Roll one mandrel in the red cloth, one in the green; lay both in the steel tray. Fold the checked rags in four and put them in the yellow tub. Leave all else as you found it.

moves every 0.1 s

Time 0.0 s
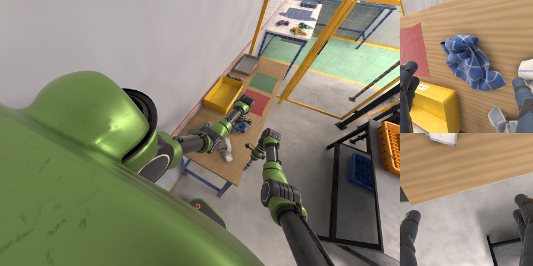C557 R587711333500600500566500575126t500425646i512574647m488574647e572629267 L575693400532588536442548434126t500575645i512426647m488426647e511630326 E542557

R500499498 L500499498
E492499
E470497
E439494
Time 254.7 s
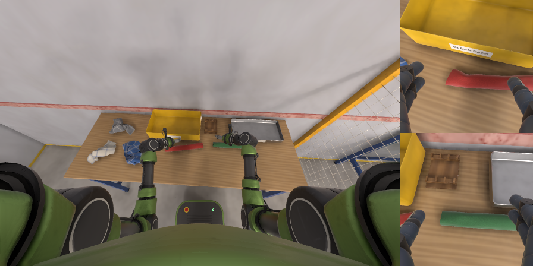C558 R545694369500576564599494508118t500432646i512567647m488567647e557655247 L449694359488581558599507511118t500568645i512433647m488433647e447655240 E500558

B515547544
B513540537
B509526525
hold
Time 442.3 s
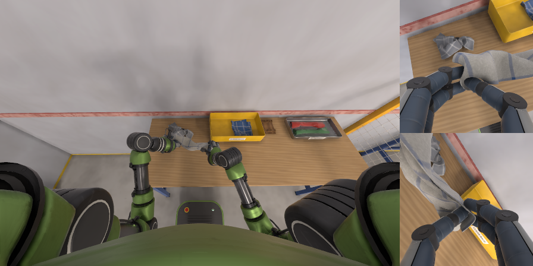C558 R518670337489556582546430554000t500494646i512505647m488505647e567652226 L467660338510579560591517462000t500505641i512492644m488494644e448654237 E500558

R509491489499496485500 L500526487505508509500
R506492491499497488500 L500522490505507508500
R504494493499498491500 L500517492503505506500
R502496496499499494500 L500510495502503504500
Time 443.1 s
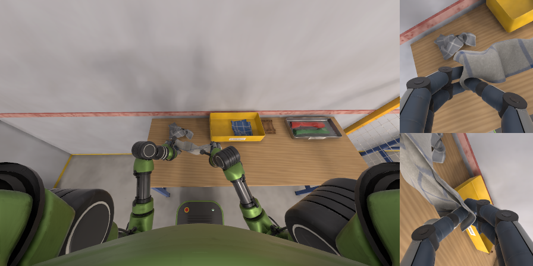C558 R520668335495559581533425557000t500494646i512505647m488505647e567653229 L466668334507576564585528456000t500505641i512492644m488494644e447653227 E500558

hold
hold
hold
hold
hold
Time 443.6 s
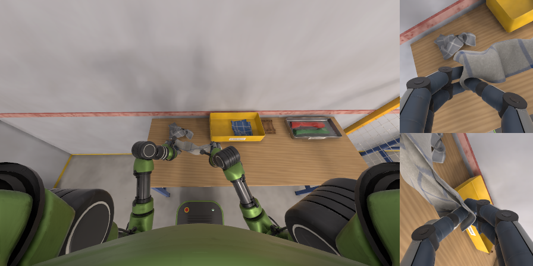C558 R520668335495559581533425557000t500494646i512505647m488505647e567653229 L466668334507577564585528456000t500505641i512492644m488494644e447653227 E500558

hold
hold
R501500498501498501500t500531480i500476486m500476486
R503500498502496502500t500525485i500481489m500481490
R505500499503494504500t500520490i500485493m500485493
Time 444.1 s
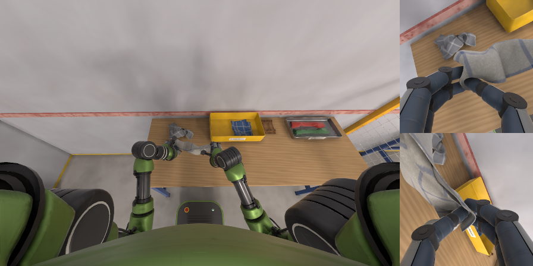C558 R521668334492558581532424557000t500494646i512505647m488505647e567653227 L466668334508577564585528456000t500505641i512492644m488494644e447653227 E500558

R506500499503493505500t500515493i500489495m500489495
R507500499504491507500t500513495i500491496m500491496
R508500498504490508500t500511495i500492496m500492496
R508500499505489508500t500510496i500493497m500493497
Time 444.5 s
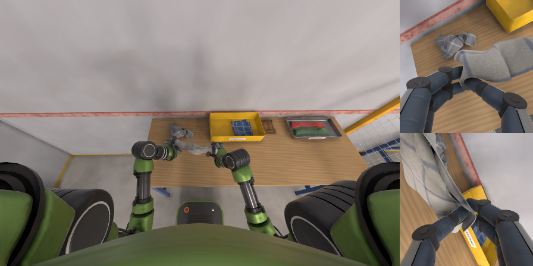C558 R523668334478553582532425557000t500494646i512506648m488506648e566651221 L466668334508576564585528456000t500505641i512492644m488494644e447653227 E500558

R508500499505490508500t500509497i500493497
R508500500505490507500t500508497i500494497m500493498
R507500499504491507500t500507497m500494498
R506500499504493506500
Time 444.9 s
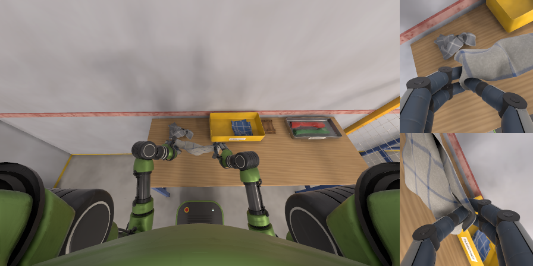C558 R525668335464546581532425557000t500494647i512507648m488507648e562650217 L466668335507576564585528456000t500505641i512492644m488494644e447653227 E500558

R504499499503495505500
R502499499502497503500i500494498
Rt500506498m500494498
hold
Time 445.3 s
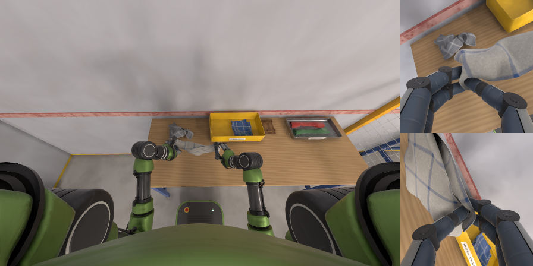C558 R526668334460543581533424557000t500494647i512507648m488507648e560650216 L466668334507576564585528456000t500505641i512492644m488494644e447653227 E500558

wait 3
R500498504499502499500t500513494i500489495m500489495 L500497504
R499495509498504498500t500523487i500481490m500481490 L500495511500499499500
R498493517497507497500t500532479i500473485m500474485 L500493519
R497491524496510497500t500532477i500473484m500473484 L500492526500498498500
